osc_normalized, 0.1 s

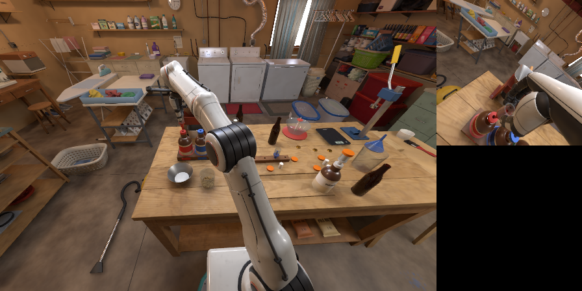R 777 335 317, 0 0 -100, 99 14 0, 26, tips 22 42 176, 33 88 178, 8 90 178, -14 61 79, -31 60 72. Base. Camera 26 154 747, 75 -4 -66, -5 -100 0

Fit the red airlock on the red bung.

[0.012, 0.006, -0.013, 0.000, 0.008, 0.000, 0.84, 0.000, 0.000, 0.000, 0.000, 0.000, 0.000, 0.000, 0.000, 0.000, 0.000, 0.000, 0.000, 0.000, 0.000, 0.000, 0.000, 0.000, 0.000]
